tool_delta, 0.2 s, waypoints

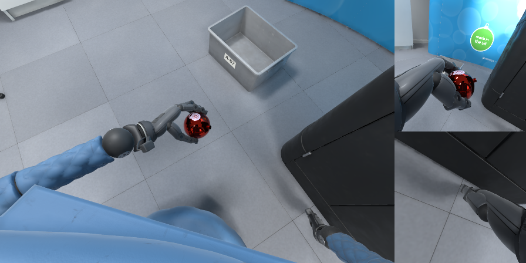R 436 925 -80, -42 90 -15, 85 44 27, 28, tips 58 103 74, 33 143 96, 6 153 101, -22 145 97. L -1 532 219, 80 59 -10, -24 16 -96, 71, tips 16 -7 123, 28 -94 125, 6 -95 124, -16 -89 121. Head 15 69. Camera 969, 0 93 36, 100 0 0

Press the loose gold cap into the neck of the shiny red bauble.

R500497504500500500499t500500500i500500500m500500501r500500500 L500500500500500500485t505463493i498526500m500514499r500500500 E499500
